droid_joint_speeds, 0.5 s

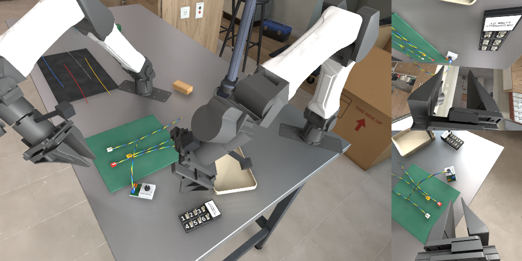R joints -7 39 72 77 51 72, 471 -212 99, -3 63 -77, 99 12 6, 20. L joints 33 22 95 27 67 -22, 427 -3 80, 24 -63 -74, 90 43 -6, 54. Camera 736 92 533, -71 -19 -68, -33 94 9

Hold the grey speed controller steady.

[0.19, 0.18, -0.15, 0.00, 0.05, 0.03, 0.73, 0.15, 0.70, -0.98, 0.65, 0.00, -0.38, 0.28]
